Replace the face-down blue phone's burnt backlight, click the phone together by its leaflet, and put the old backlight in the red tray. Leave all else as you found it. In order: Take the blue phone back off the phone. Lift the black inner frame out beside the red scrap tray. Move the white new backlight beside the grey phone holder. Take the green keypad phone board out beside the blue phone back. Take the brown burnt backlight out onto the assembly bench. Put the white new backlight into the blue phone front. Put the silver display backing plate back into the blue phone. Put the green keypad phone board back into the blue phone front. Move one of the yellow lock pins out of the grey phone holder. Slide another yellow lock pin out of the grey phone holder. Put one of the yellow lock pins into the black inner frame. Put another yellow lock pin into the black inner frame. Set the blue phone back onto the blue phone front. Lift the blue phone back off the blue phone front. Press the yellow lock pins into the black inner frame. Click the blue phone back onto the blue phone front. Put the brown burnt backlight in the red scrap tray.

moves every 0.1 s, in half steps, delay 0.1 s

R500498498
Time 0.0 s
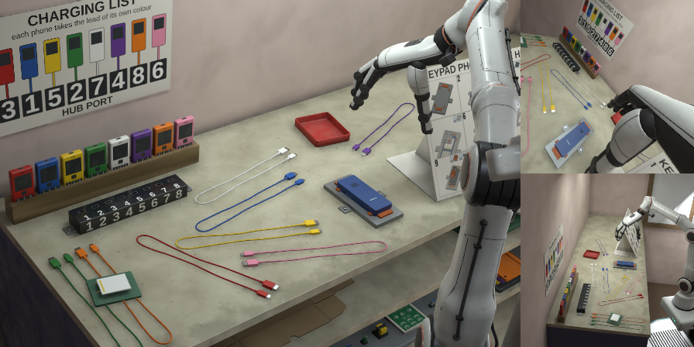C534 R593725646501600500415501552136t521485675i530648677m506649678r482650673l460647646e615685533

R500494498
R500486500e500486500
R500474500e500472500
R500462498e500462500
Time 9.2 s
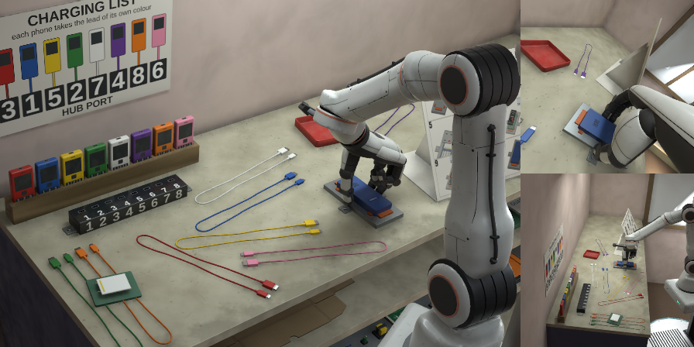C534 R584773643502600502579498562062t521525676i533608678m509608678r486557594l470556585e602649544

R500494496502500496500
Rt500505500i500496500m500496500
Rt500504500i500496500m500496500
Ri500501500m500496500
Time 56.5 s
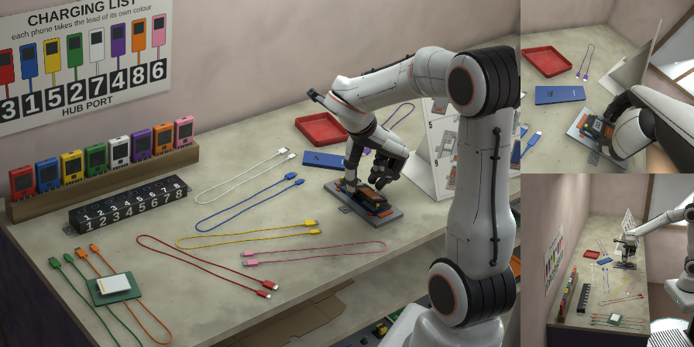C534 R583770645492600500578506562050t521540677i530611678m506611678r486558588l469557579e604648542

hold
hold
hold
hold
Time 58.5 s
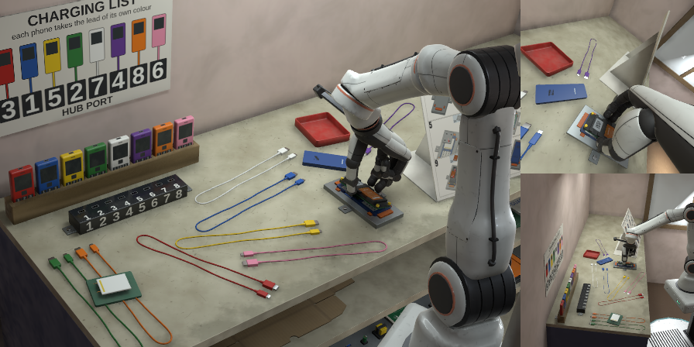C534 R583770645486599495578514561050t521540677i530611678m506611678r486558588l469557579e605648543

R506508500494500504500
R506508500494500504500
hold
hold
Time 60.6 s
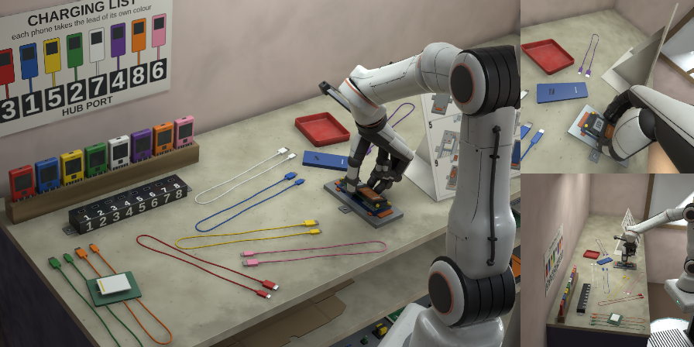C534 R583771645482598491577520561050t520540677i530612678m504609678r486558588l469557579e606649543

Ri500499500m504504499
hold
Rt502516500i501490501m500491502
Rt501516500i501493502m497493503
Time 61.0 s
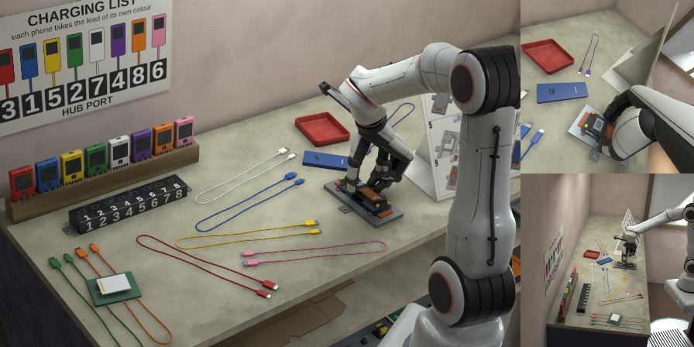C534 R583771645482598491577520561051t520540677i530611678m508612677r486558588l469557579e606649543

Ri501495501m495492502
Ri500497500m496492502
Ri500496500m496492502
Rt503516497m498492502
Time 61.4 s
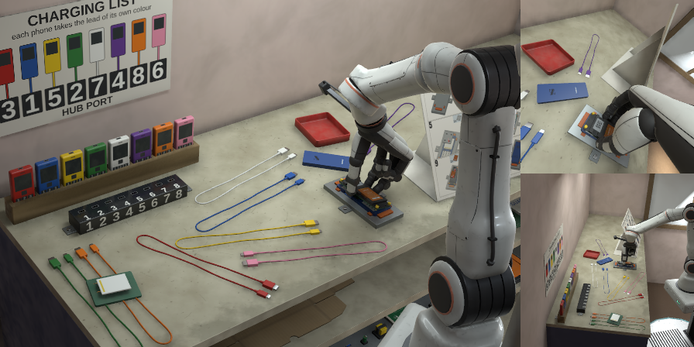C534 R583770645482598492577520561044t519539680i531605680m503604680r486558588l469557579e606649543

Ri500496501m500492502
Rm503492501
Ri500496500m505490500
hold
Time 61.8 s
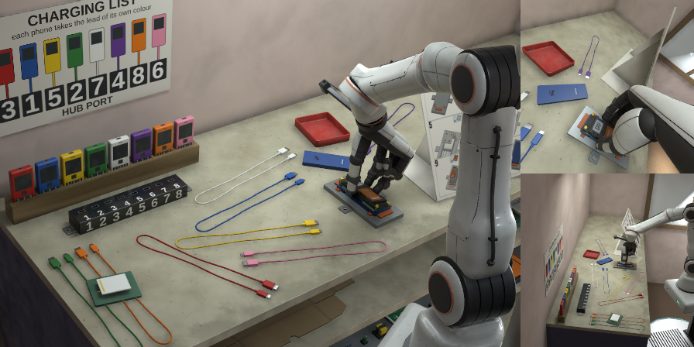C534 R584770645482598492577519561044t520538680i531604681m502602684r486558588l469557579e606648543

hold
hold
hold
hold
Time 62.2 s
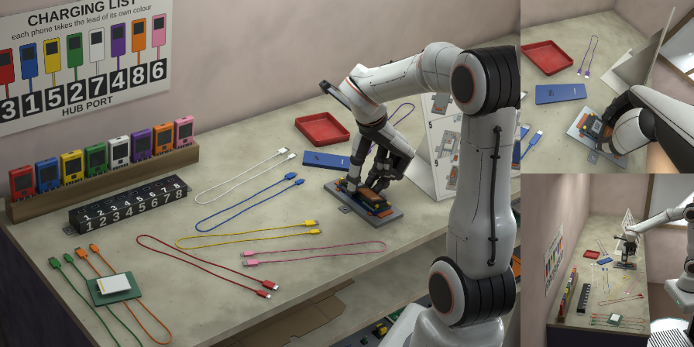C534 R584770645483598492577519561044t521537680i531603681m505601684r486558588l469557579e606649543

hold
hold
hold
hold
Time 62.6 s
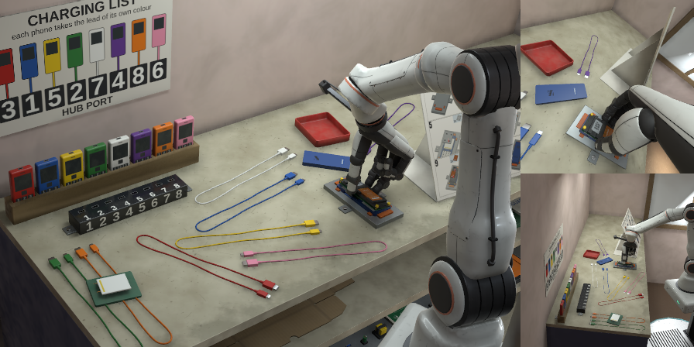C534 R584770645483598492577519561044t521537680i531603681m506601684r486558588l469557579e606649543

hold
hold
R500514496
R500510496
R502508496
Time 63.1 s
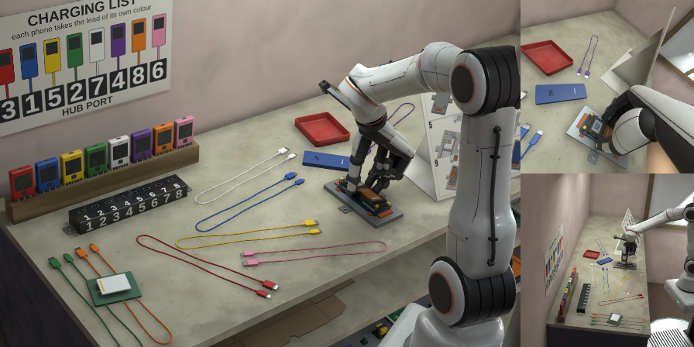C534 R584770645483598492577519561044t521537680i531603681m506601684r486558588l469557579e606649543

R502506498
R502504498
R502502498
R502502498m502490499
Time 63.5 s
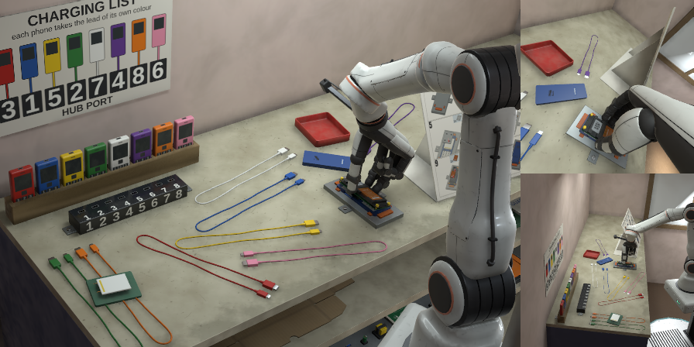C534 R584769645482598491577519561044t521538680i531603681m506602685r486558588l469557579e606649543

R502500498
Rm502489499
Ri500497500m502489498
Rt501516497i500496500
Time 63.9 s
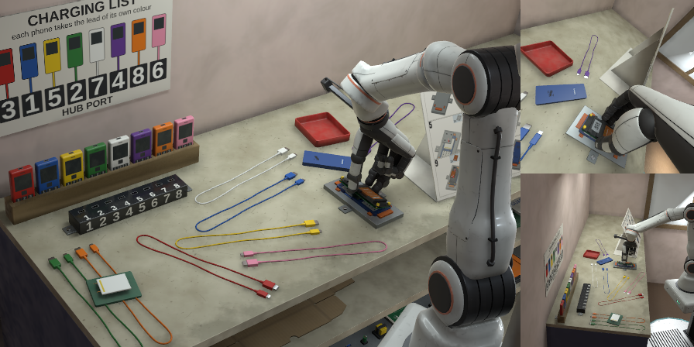C534 R584769645482598491577520561043t521539680i531602681m508603687r486558588l469557579e606648543

hold
hold
R500508500498500502500
R502512500
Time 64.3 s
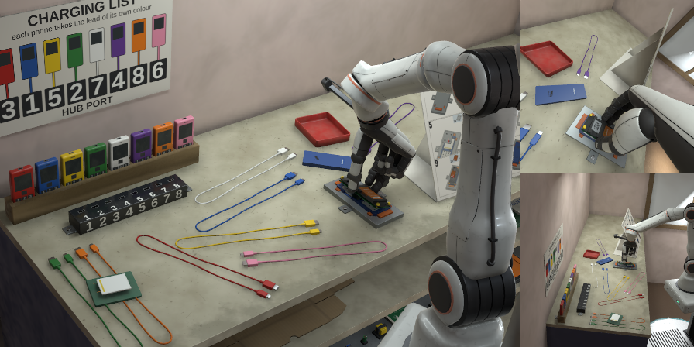C534 R584769645482598491577520561042t521538680i531601681m509603687r486558588l469557579e606648543

R502514498498500502500m501489498
R502516498m502491499
R502518498496500502500i500498500
R500520498t501519497m502492500
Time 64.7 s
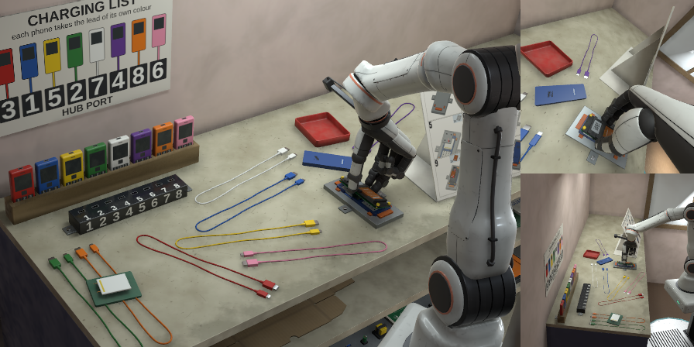C534 R585769645481598491577521560043t521537680i531600681m510601687r486558588l469557579e606648543

R500522498i500499500
R500524496t501519497i500498500m501492499
hold
Ri500497500
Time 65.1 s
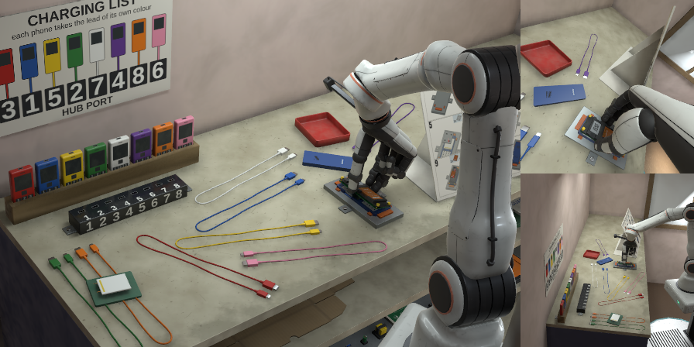C534 R585769645481598490577521560043t521535681i531599681m511599687r486558588l469557579e606649544

Ri500496500
Ri500495500
R498522496
hold
Rt497487498i500509500m500507500
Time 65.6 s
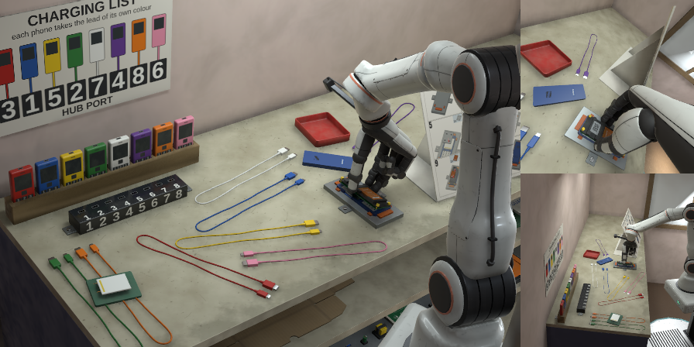C534 R585769646481598491577521560043t521534681i531597682m511598687r486558588l469557579e606649544

Rt499495497i499507500m498508499
Rt500495496i498507499m497508499
Rt499495497i500505499m497508498
Rt499496500i501503499m499511500
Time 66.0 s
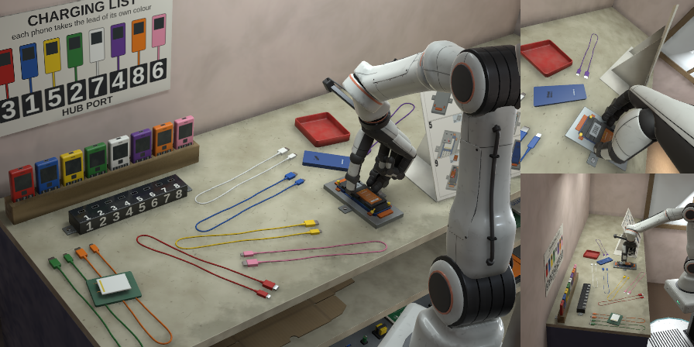C534 R585770646481598490577521560052t520528678i530604681m509599684r486558588l469557579e606649544

Rt499498502i501501500m501515502
Rm504511503
Ri500499501m505508503
Rm505505502
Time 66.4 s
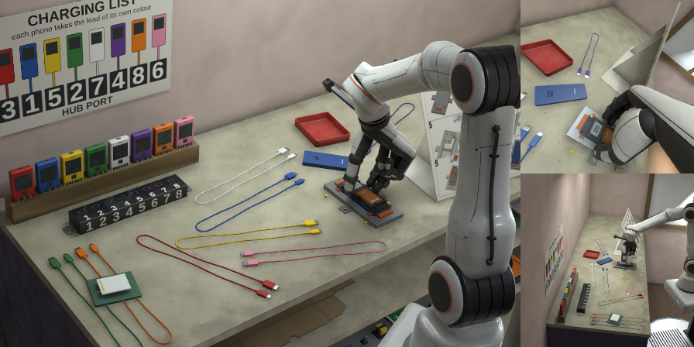C534 R585770646480598490577522560059t519524679i531607681m509602682r486558588l469557579e606649544

Ri500499500m504502502
Rm501500502
Rm498499502
Rm496500502
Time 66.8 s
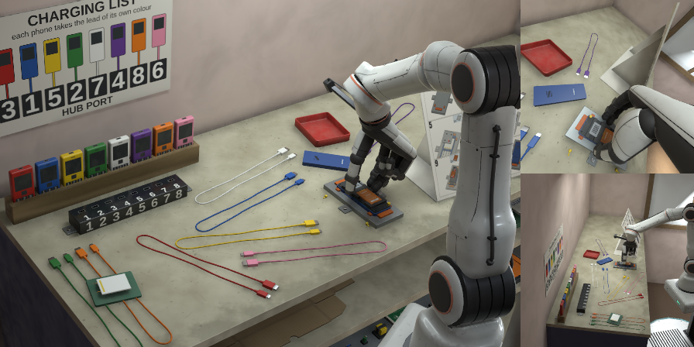C534 R585770646480598490577521560057t519525679i531605681m512600682r486558588l469557579e606649544

R499510492m496501502
R499500490m495505503
R499488492496500502500m497509503
R500478494m500512503
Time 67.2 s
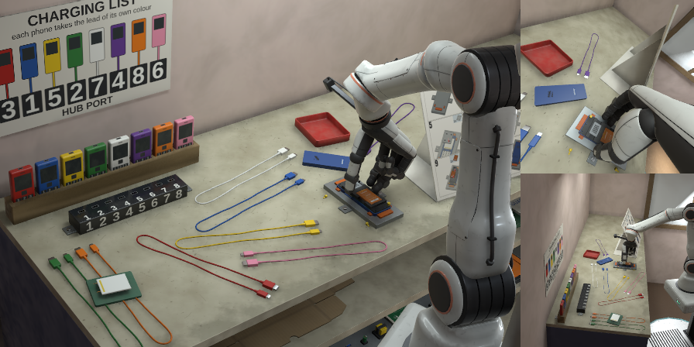C534 R585769645480597490577522560058t519524679i531606681m506602685r486558588l470557579e606649544

R502476496t500505499i500502499m502506498
Rt500509499i499504499m501508498
R500498498t501510499i499505499m499507498
Rt501507499i499502499m499504498
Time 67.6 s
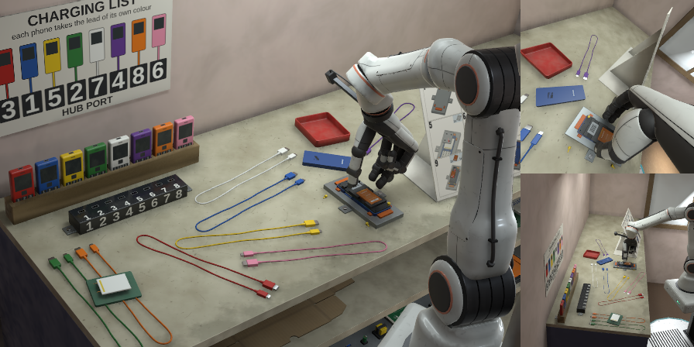C534 R585765645479597489577523560059t519531678i530609680m507613685r486558588l470557579e607648541

R500500500t500505499i500501499m499501498
Rt500503499i500499499m499499498
Rt501494499i504493499m503487495r500500503l501498504
R498502496507500489500t501490500i504496499m503491496
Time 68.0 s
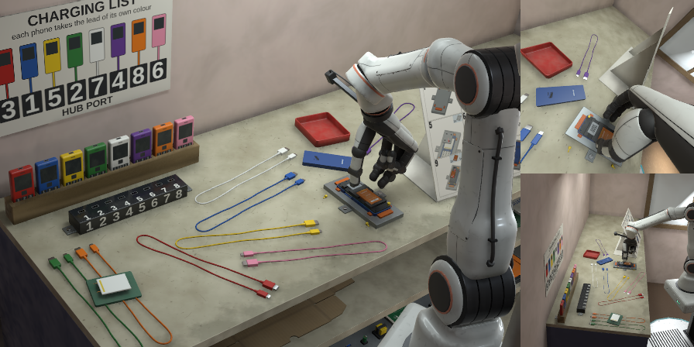C534 R585765645479597489577523560053t520537677i530609679m506614682r486558588l470557580e607648542

R493506492514500475500t501491500m502495497r500500503
R487508491518498469500i500501500r500500503l500500502
R487508491518498469500
R494504494511500479500r500499502
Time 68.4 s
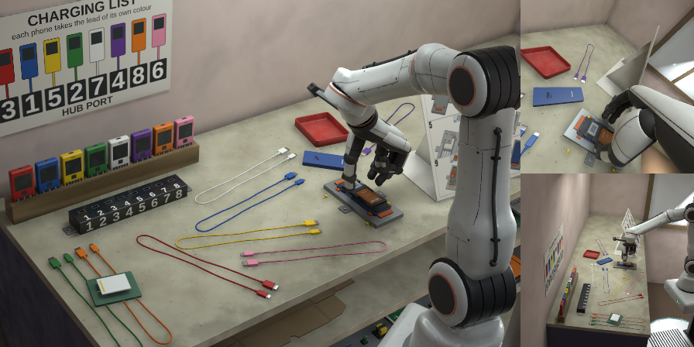C534 R584767645497600499578503562058t521527677i534606678m509606678r486558592l470555584e605648542

R498502498503500492500
R500502500
R500500498500500500500
hold
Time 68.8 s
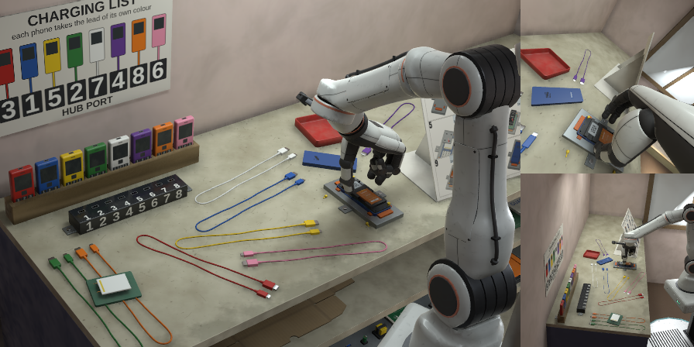C534 R584767645504600503578496562058t521527677i533606678m509606678r486557594l470555585e602649543

hold
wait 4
R502512500500500502500
R502526500498500502500
R502528500498500502500
